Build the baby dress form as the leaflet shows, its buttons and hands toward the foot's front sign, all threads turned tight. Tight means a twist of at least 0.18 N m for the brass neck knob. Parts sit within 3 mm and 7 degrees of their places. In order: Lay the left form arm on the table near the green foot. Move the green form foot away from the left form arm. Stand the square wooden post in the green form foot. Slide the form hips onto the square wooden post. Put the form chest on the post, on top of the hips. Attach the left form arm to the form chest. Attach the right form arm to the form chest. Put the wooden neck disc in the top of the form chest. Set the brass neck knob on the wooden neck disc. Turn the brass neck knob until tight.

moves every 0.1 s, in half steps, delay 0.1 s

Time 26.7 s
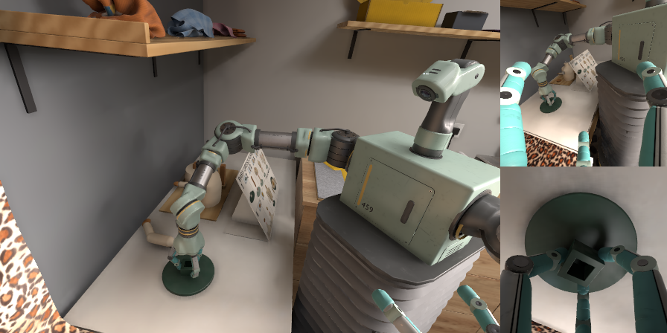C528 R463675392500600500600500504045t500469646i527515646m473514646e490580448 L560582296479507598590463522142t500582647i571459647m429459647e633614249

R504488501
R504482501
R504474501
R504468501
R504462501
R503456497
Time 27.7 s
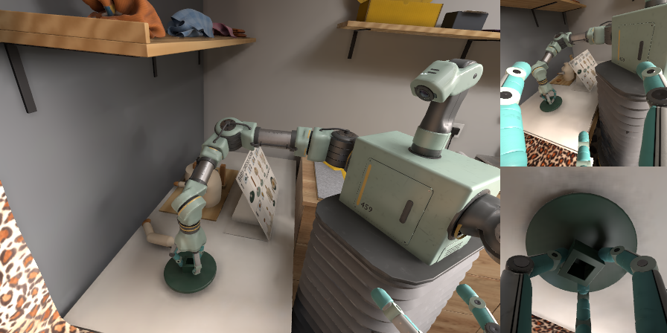C528 R465671392500600500600500504046t500469646i527515646m473515646e490578449 L560582296479507598590462522142t500582647i571459647m429459647e633614249

R575468463e495488476
R577480460e493496469
R575484459e493500463
R574484456e491500458
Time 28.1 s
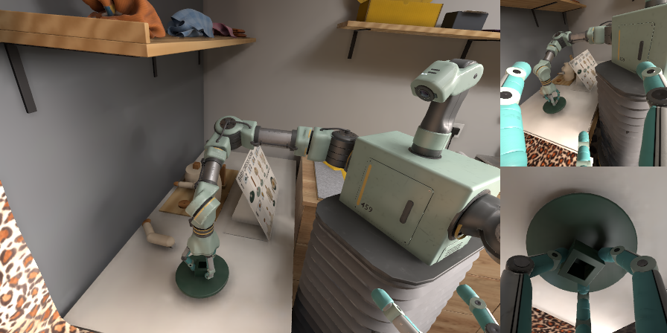C528 R477669386500600501600500504045t500469646i527515646m473515646e489576447 L560582296479507598590462522142t500582647i571459647m429459647e633613249

R574484456e494500457
R574484456e494504450
R570484459e493496452
R564484463
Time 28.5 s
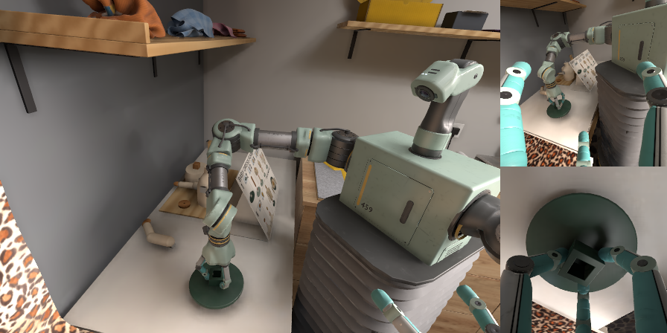C528 R489669378500600500600500504045t500469646i527515646m473515646e488577441 L560582296479507598590462522142t500582647i571459647m429459647e633614249

R544484477
R522482487
hold
hold
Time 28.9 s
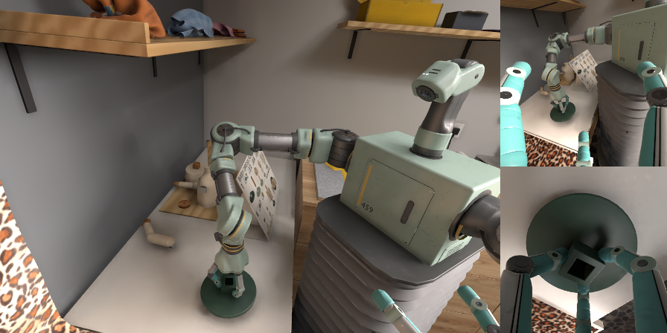C528 R497669373500600500600500504045t500469646i527516646m473515646e488578435 L560582296479507598590462522142t500582647i571459647m429459647e633614249

hold
R499492502
R499502502
R499506502
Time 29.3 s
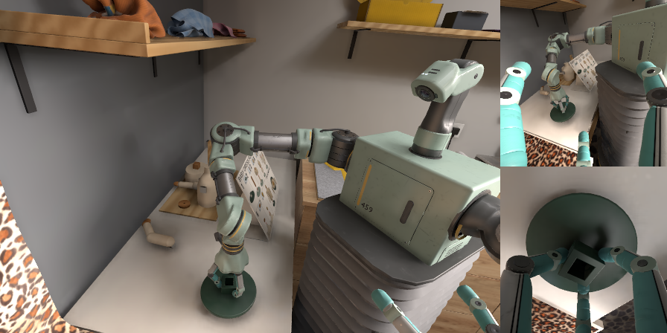C528 R497669373500600500600500504045t500469646i527516646m473515646e488578435 L560582296479507598590462522142t500582647i571459647m429459647e633614249

R501504503
R502498501
R502498501
R502498501
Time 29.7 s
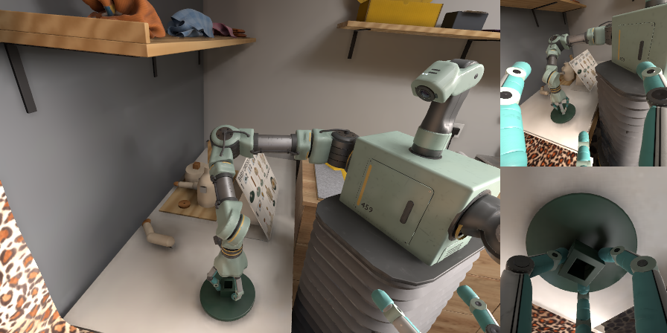C528 R497673373500600500600500504045t500469646i527516646m473515646e488580435 L560582296479507598590462522142t500582647i571459647m429459647e633614249

R502496501
R502492501
hold
hold
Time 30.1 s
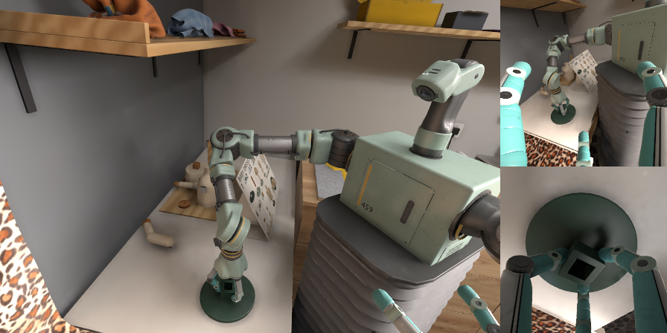C528 R497674373500600500600500504045t500470646i527516646m473515646e488581434 L560582296479507598590463522142t500582647i571459647m429459647e633614249

R504504501t500521492i474485487m526485487
R504498501t500507498i490494497m510495497
R504482501t500499500i501500500m499500500
R500464504t500498500i501501500m498501500
R490448520t500498500i502502500m498502500
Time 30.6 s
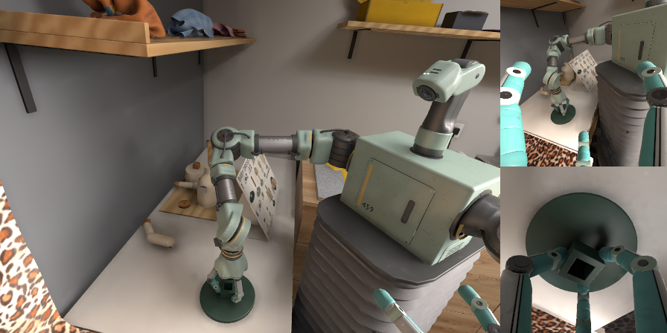C528 R497674373500600500600500504048t500468647i528516647m472515647e488581434 L561582296479507598590463522142t500582647i571459647m429459647e633614249

R477442540t500497500i502502500m497502500
R464440574501504498500t500496500i503502500m496503500
R454438602500506500500
R450436624500508500500t500498500i502501500m499502500e532452623
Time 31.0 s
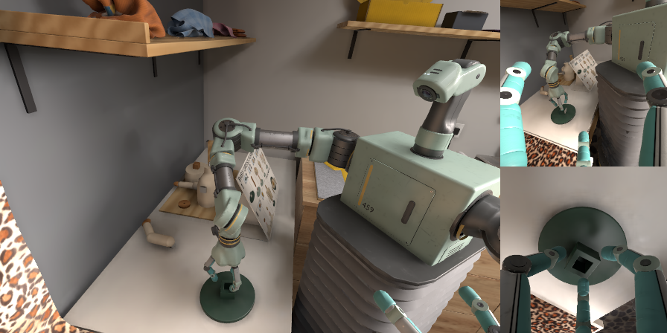C528 R493665378500600500600500503055t500464647i531518647m469517647e488575442 L561582296479507598590463522142t500582647i571459647m429459647e633614249

R450436635500506500500
R455438637501506498500t500499500
R457438638501506498500
R460438637502508501500
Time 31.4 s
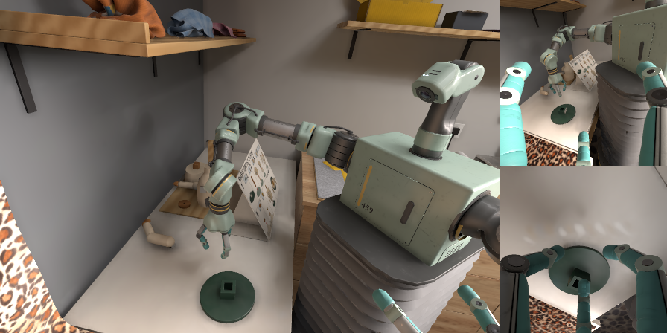C528 R485654400500600500600500499059t500463646i532519647m467519647e495568464 L561582296479507598590463522142t500582647i571459647m429459647e632614249

R459438639502508501500
R461438640502508501500
R463438640500506500500
R464438638500506500500
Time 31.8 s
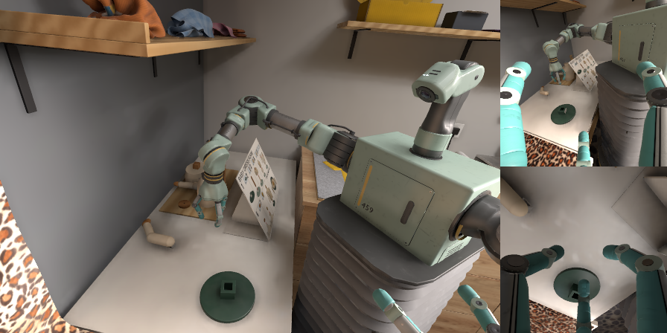C528 R477644424500600500600500495060t500462646i533519647m467519647e508566485 L561582296479507598590463522142t500582647i571459647m429459647e632614249

R460438637502506501500
R451440633503508499500
R441442629503508499500
R437444630502508501500
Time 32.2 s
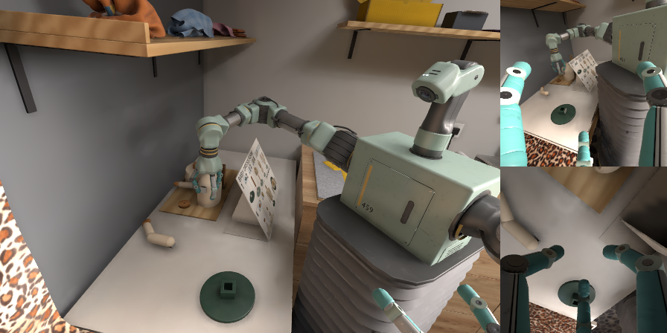C528 R470634448500600499600500491060t500462646i533519647m467519647e520569498 L561582296479507598590463522142t500582647i571459647m429459647e632614249

R443450635502506501500
R466458642502506501500
R491468650502506501500
R522480649502506501500
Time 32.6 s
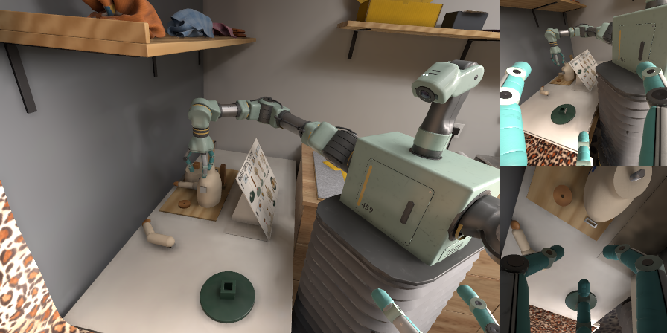C528 R460625471500600499599499486060t500462646i533519647m467519647e524571501 L560582296479507598590462522142t500582647i571459647m429459647e632614249

R545494645502506501500
R562508641502506501500
R568522637e569548537
R565536634503504499500e565530531
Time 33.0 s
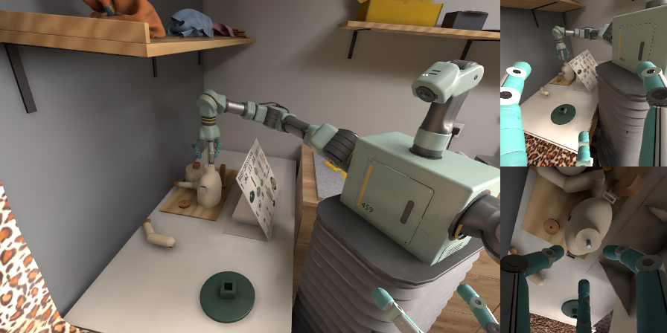C528 R466624496500600499598500482060t500462646i533519647m467519647e534580508 L560582296479507598590463522142t500582647i571459647m429459647e632614249

R556548628e553516524
R540552613e535512514
R527550593
R514534557
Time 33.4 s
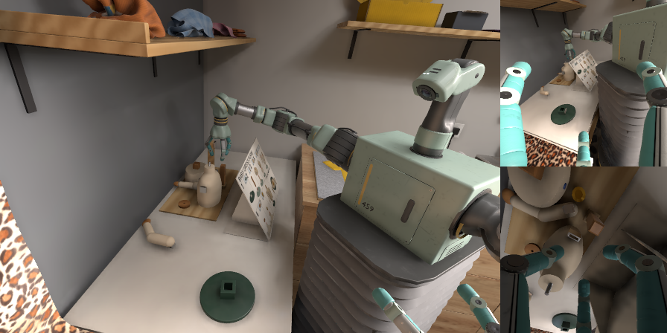C528 R475632519501600499598499481060t500462646i533519647m467519647e544584512 L561582296479507598590463522142t500582647i571459647m429459647e632614249

hold
hold
hold
hold
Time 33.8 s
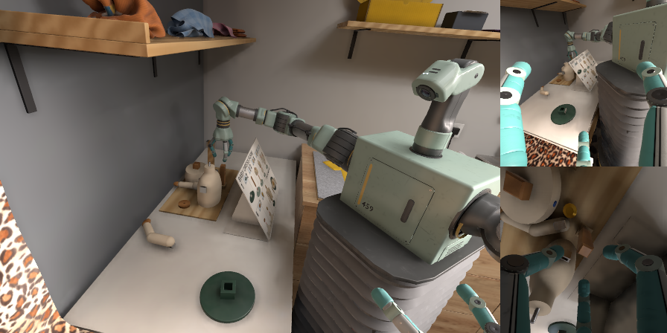C528 R477637526501600500598499481060t500462646i533519647m467519647e545585513 L560582296479507598590462522142t500582647i571459647m429459647e632614249

R504496500
R504508500t500505500i496497500m504497500
R505532498501496503500
R505552498i496498500m504497500
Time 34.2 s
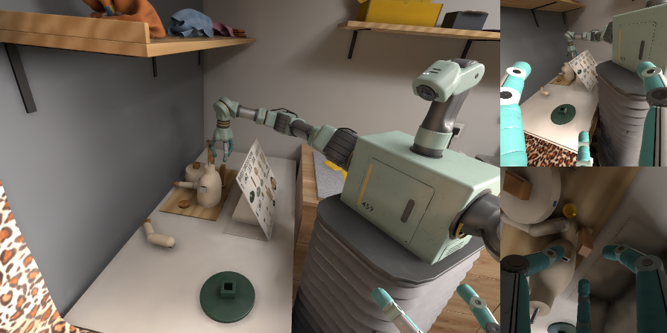C528 R477637526501600500598499481055t500464646i531518647m469518647e545585513 L560582296479507598590463522142t500582647i571459647m429459647e632614249

R505562498t500506498i491495497m509495497
R503558499500498500500t500501500i499500500m501499500
R503548499
R500530500m497502501
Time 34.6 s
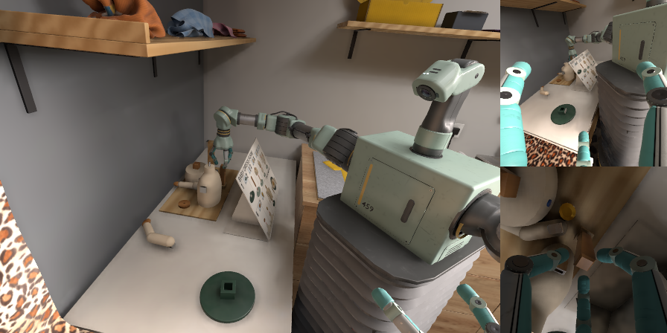C528 R477648526500600500599500483044t500469646i526515646m474515646e547588513 L560582296479507598590463522142t500582647i571459647m429459647e632614249

R502514501
hold
hold
hold
R503496499
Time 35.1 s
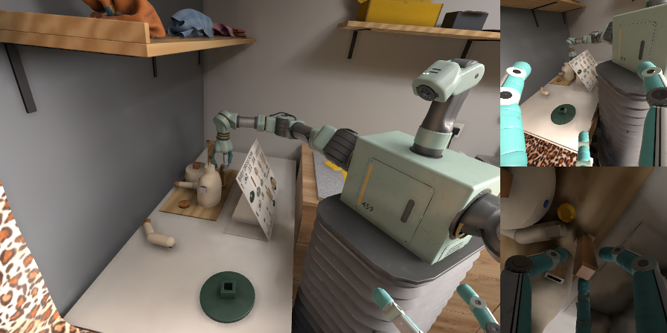C528 R477651526500600500599500483048t500468646i528516647m472516646e546589513 L560582296479507598590463522142t500582647i571459647m429459647e632614249

hold
hold
R503496497
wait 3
Rt500504500i496498500m503498500
Ri496497500m504498500
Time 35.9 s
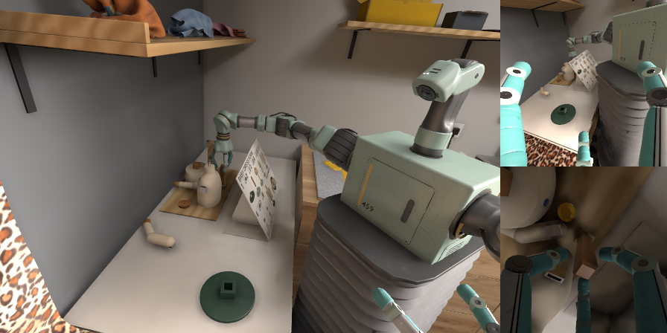C528 R477651525500600500599500483048t500468646i528516647m472516646e546589513 L560582296479507598590463522142t500582647i571459647m429459647e632614249

Rt500505500i496497500m504498500
Rt500504500i495497500m504498500
Rt500504500i495498500m504498500
Rt500504500i495498500m504497500
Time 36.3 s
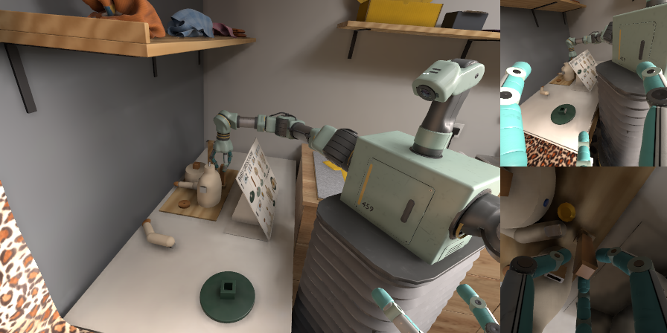C528 R477651525500600500599500483038t500473646i523513647m476514646e546589513 L560582296479507598590463522142t500582647i571459647m429459647e632614249

Rt500504500i495497500m504497500
Rt500504500i496497500m504497500
Rt500504500i495497500m504498500
Rt500504500i500500499m500501500
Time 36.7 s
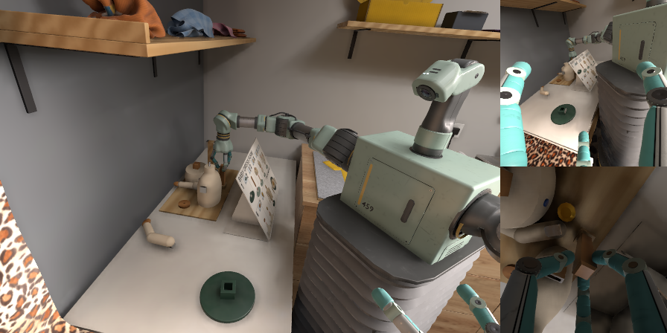C528 R477651525500600500599500483028t500478646i518510647m480511647e546589513 L560582296479507598590463522142t500582647i571459647m429459647e632614249

R503496499t500504500i500501499
Rt500504500
Rt500505500
Rt500505500
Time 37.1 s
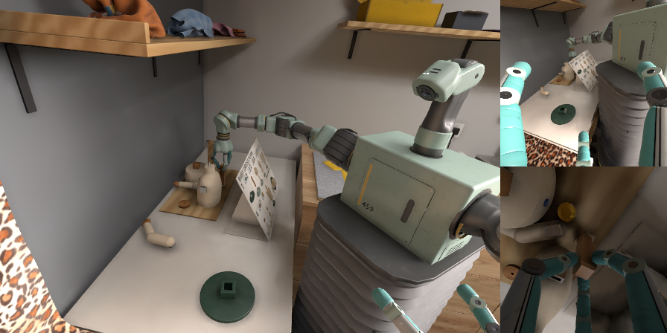C528 R477651525500600500599500483025t500483646i519510647m480512647e546589513 L560582296479507598590463522142t500582647i571459647m429459647e632614249

Rt500502499i496498498m505497498
Rt500505496i490494495m511493495
Rt500509494i484491492m517490492
Rt500510494
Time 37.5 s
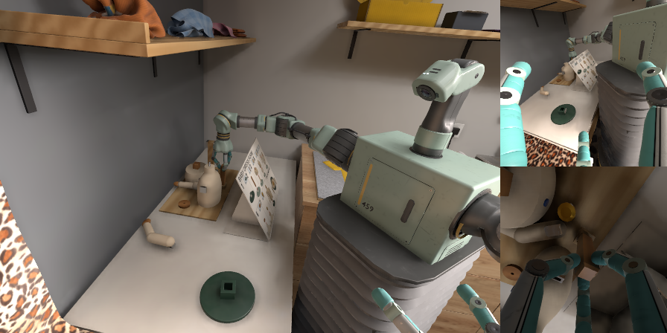C528 R477651525500600500599500483021t500486646i517509646m481511646e546589513 L560582296479507598590463522142t500582647i571459647m429459647e632614249

R503494499m515493493
R503482499t500509496e501506498
R503468499
R503458499t500508496m515494493
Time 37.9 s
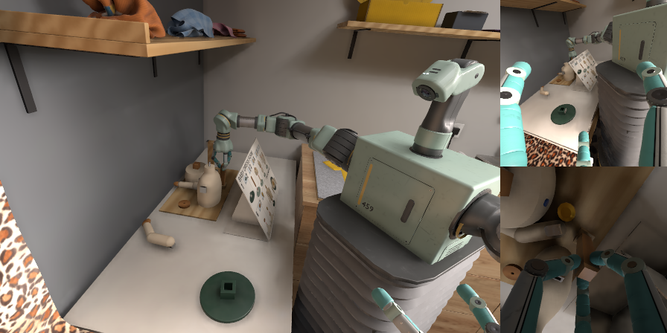C528 R477650525500600500599500483018t500488645i517508645m482509646e546589513 L560582296479507598590463522142t500582647i571459647m429459647e632614249

R503454497
R509448493
R517442485
R534430469
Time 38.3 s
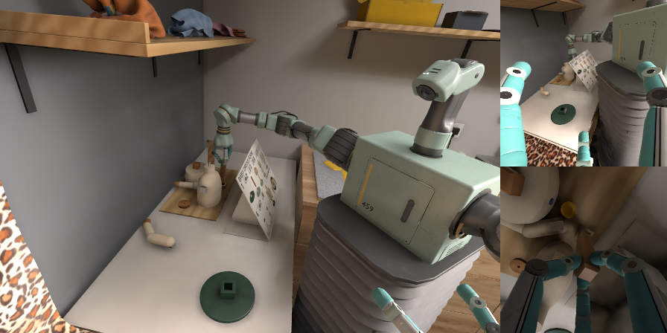C528 R478643525500600500599500483018t500488645i517508645m482509646e547588513 L560582296479507598590463522142t500582647i571459647m429459647e632614249

R549420449e541478516
R555416423e543468517
R550418402e533462513
R535432382500498500500
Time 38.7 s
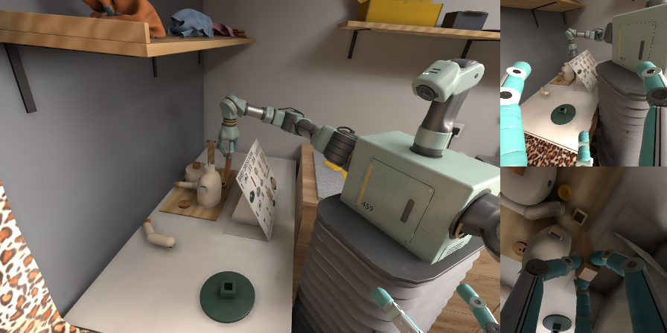C528 R485630516499600501599501483018t500488645i517508645m482509646e554585516 L560582296479507598590463522142t500582647i571459647m429459647e632614249

R514446370498496499500
R493468363498494499500
R476482361
R467498362499494497500
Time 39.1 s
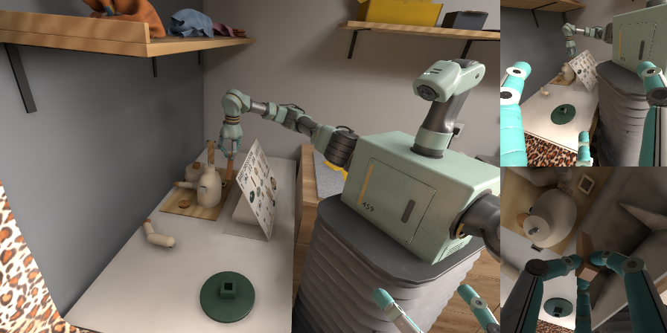C528 R487621494499600501599501485018t500488645i517508645m482509646e553581516 L560582296479507598590463522142t500582647i571459647m429459647e632614249

R463504362498494499500
R462512364500494500500i484494493m516494493
R465516363499494502500
R469520362500494500500
